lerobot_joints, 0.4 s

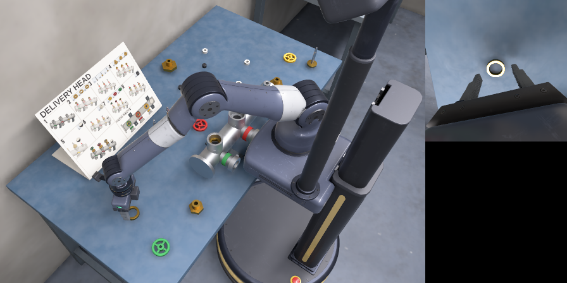R joints -57 69 55 0 56 25, 381 496 852, 0 0 -100, 52 -85 0, 69. Torso joints 578. Base. Camera -166 812 2026, 33 -48 -81, -81 -59 2
{"j1.pos": -57.0, "j2.pos": 69.2, "j3.pos": 55.1, "j4.pos": 0.2, "j5.pos": 55.9, "j6.pos": 25.5, "grip.pos": 63, "t1.pos": 578.4, "forward.pos": 0.0, "left.pos": 0.0, "turn_left.pos": 0.0}

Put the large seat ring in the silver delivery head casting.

{"j1.pos": -57.3, "j2.pos": 72.3, "j3.pos": 54.2, "j4.pos": 0.2, "j5.pos": 53.7, "j6.pos": 25.8, "grip.pos": 63, "t1.pos": 578.4, "forward.pos": 0.1, "left.pos": -0.1, "turn_left.pos": 0.0}
